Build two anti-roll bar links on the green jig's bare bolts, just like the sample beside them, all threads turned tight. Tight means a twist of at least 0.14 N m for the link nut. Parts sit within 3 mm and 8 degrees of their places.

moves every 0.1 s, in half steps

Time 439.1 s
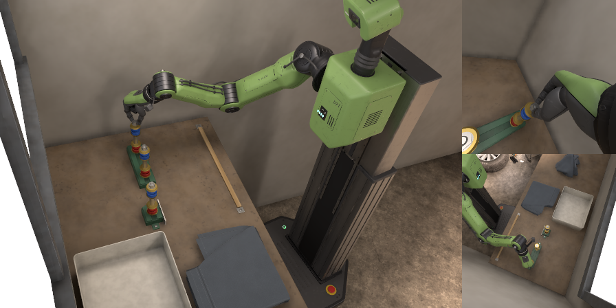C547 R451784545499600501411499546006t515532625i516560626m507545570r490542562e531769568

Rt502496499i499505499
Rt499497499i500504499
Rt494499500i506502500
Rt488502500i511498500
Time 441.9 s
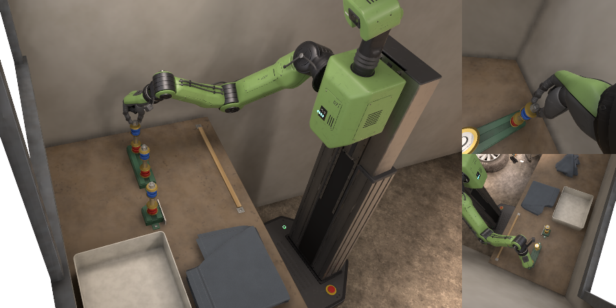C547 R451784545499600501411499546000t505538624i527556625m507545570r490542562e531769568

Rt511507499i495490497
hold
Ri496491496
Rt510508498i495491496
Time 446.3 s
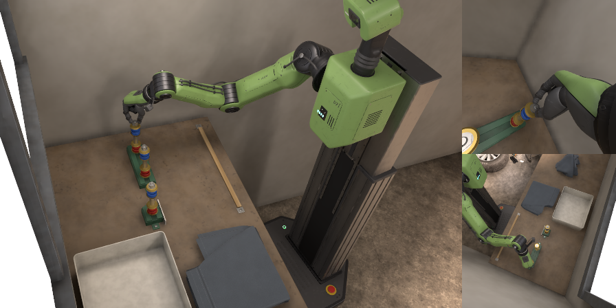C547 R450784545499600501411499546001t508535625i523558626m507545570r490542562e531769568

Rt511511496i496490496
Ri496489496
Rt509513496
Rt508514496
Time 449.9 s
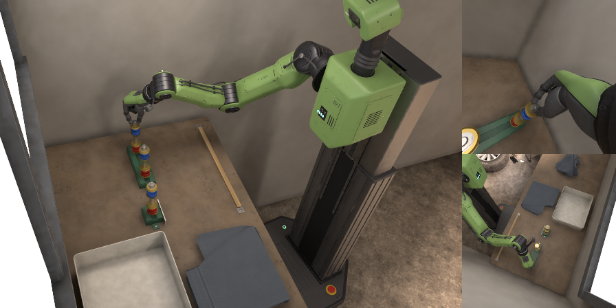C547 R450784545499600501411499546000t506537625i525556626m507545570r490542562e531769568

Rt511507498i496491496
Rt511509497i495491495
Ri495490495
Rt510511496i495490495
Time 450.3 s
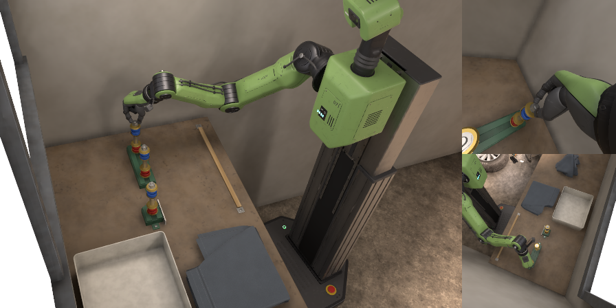C547 R451785545499600501411499546003t510534625i521558625m507545570r490542562e531769568

Rt510512496i496489496
hold
hold
Rt503499499i499502500
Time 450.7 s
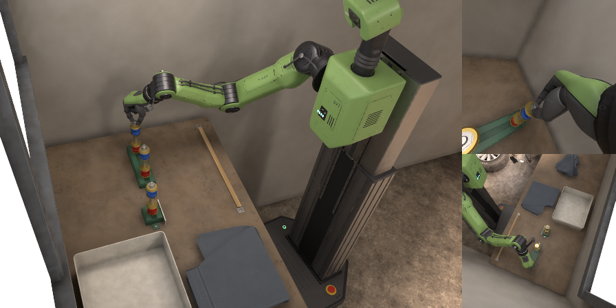C547 R451785545499600501411499546005t515533625i516560625m507545570r490542562e531769568

Rt502496499i499505500
hold
R500500500t496498500i503503500
Rt490501500i509499500
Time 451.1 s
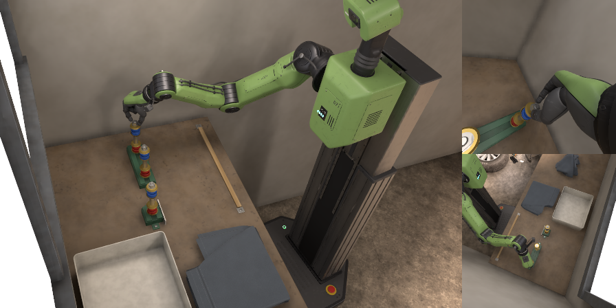C547 R451785545499600501411499546011t514529624i517564625m507545570r490542562e531769568

Rt487504500i513496500
Rt490507500i510494500
Rt497508500i504492499
Rt505511500i497489498
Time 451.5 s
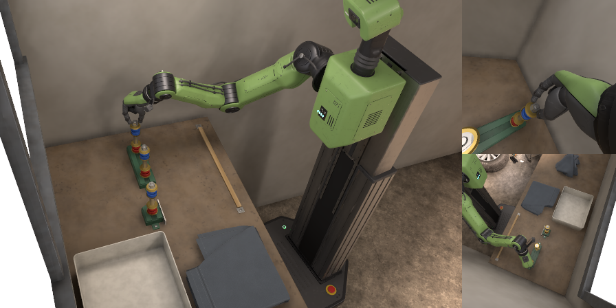C547 R451785545499600501411499546000t503536624i528557625m507545570r490542562e531769568

Rt510512498i494487496
Rt511508499i495491497
Ri495492497
Rt510507498
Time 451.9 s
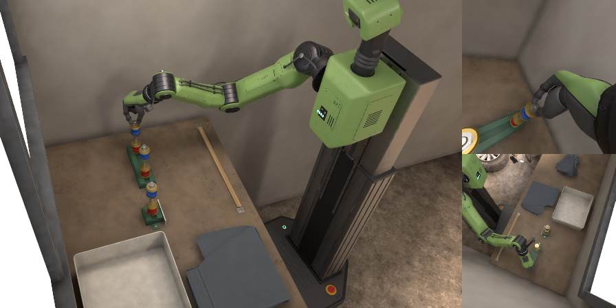C547 R451785545499600501411499546000t507536625i525556626m507545570r490542562e531769568

Rt510508497i495491496
Rt510510497i495491496
Rt511511496i495490495
hold
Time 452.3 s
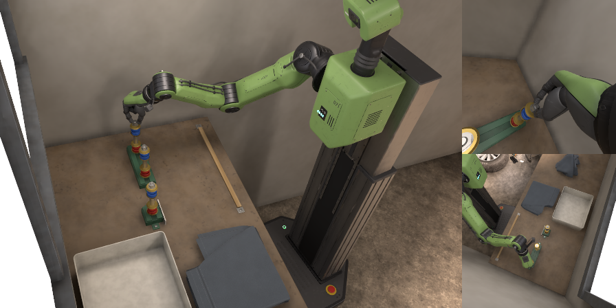C547 R451785545499600501411499546003t511533625i519559626m507545570r490542562e531769568

Rt510513496i498488496
Ri499488496
Rt504500500i498501500
Rt503497500i498504500
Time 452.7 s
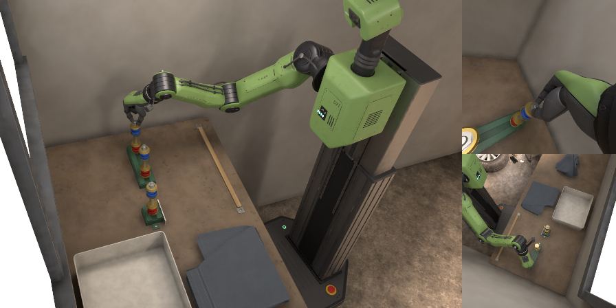C547 R451785545499600501411499546006t516532625i516560626m507545570r490542562e531769568

Rt502496500i499505500
Rt498497499i501504499
Rt492499500i507501500
Rt487503500i511497500
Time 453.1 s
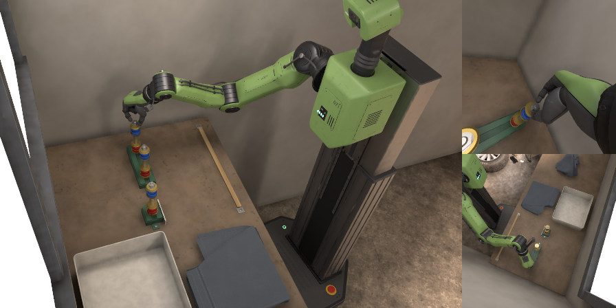C547 R451785545499600501411499546011t512528625i519564625m507545570r490542562e531769568

Rt487506500i512494500
Rt493508499i506493499
Rt502510499i499491498
Rt509512498i495488497
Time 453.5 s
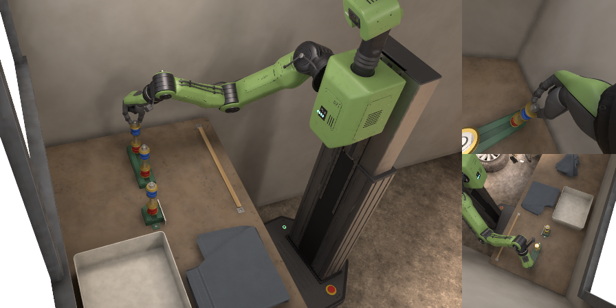C547 R451785545499600501411499546000t504537624i527556625m507545570r490542562e531769568

Rt510512498i494488497
Rt510507499i495491497
Rt510507499
Rt511507498i496491496
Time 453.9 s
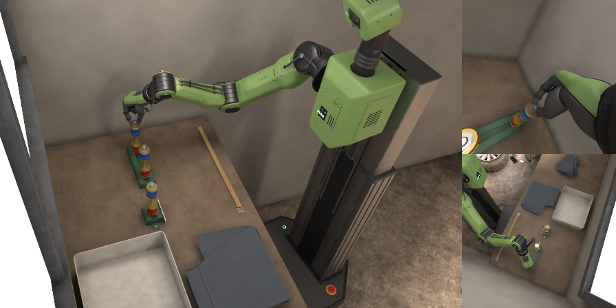C547 R450785545499600501411499546000t506536625i524557626m507545570r490542562e531769568

Rt511509497i496491496
Rt511510497i495490496
Rt511511496
Ri497489496
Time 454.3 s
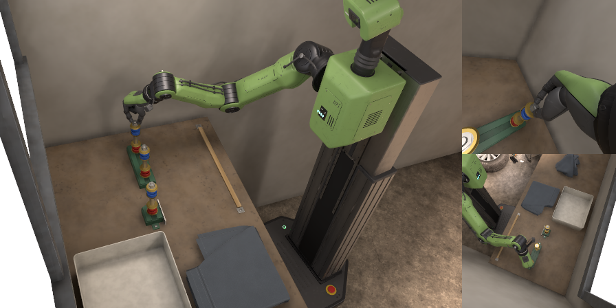C547 R451785545499600501411499546004t512533625i519559626m507545570r490542562e531769568

hold
Rt508514496
Rt504498500i498503500
Rt503496500i498506500
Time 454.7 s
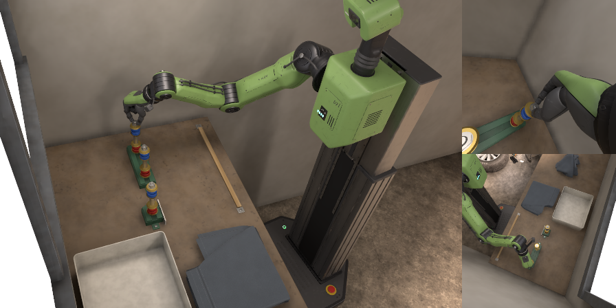C547 R451785545499600501411499546006t516531625i516560626m507545570r490542562e531769568

Rt501496500i499505500
Rt494498500i504503500
Rt489502500i510498500
Rt486505500i512495500
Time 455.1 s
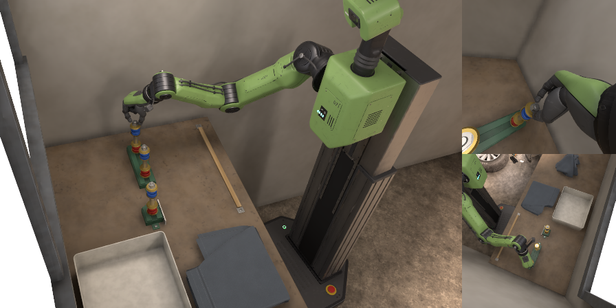C547 R451785545499600501411499546010t509529625i522563626m507545570r490542562e531769568

Rt491507499i509493499
Rt499509499i502492499
Rt507511498i496489497
Rt510512498i494487496
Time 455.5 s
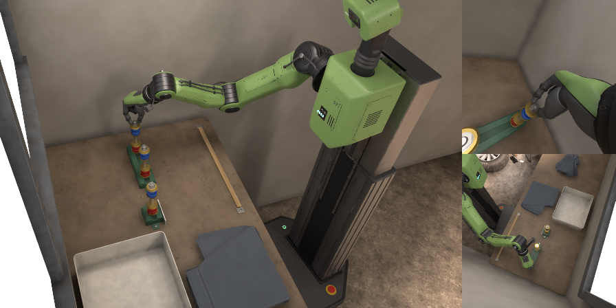C547 R451785545499600501411499546000t505538624i527556625m507545570r490542562e531769568

Rt511507499i495491497
hold
Ri495491496
Rt510509498i495491496
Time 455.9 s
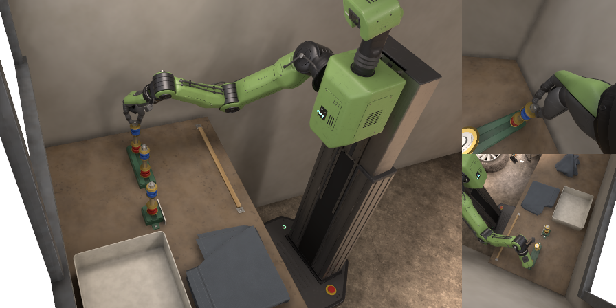C547 R450785545499600501411499546001t508535625i524557626m507545570r490542562e531769568

Rt510510497i495490496
Rt511511496i496490496
Ri496489496
Rt509513495
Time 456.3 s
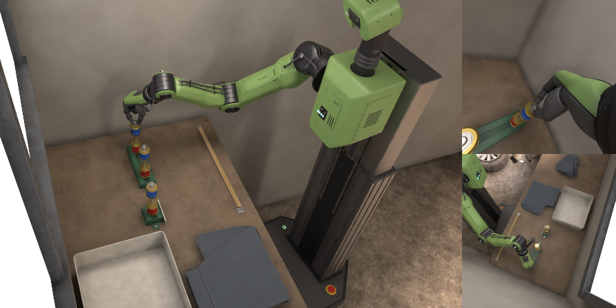C547 R451785545499600501411499546004t513533625i517559626m507545570r490542562e531769568

hold
Rt503500500i499502500
Rt502496500i499505500
hold
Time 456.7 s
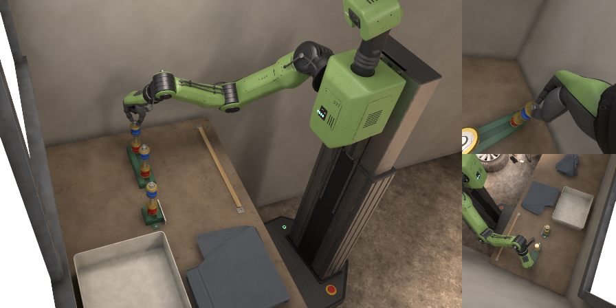C547 R451785545499600501411499546008t516530625i515562626m507545570r490542562e531769568

Rt497497499i502503499
Rt491500500i508500500
Rt487504500i512497500
Rt488506500i511495500
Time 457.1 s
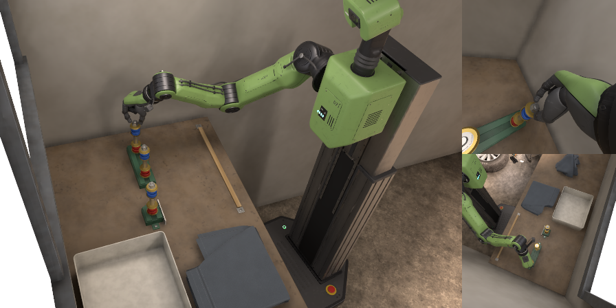C547 R451785545499600501411499546008t506530625i525562626m507545570r490542562e531769568

Rt495508499i505493499
Rt504511499i498490498
Rt509513499i494487497
Rt511508499i495490497
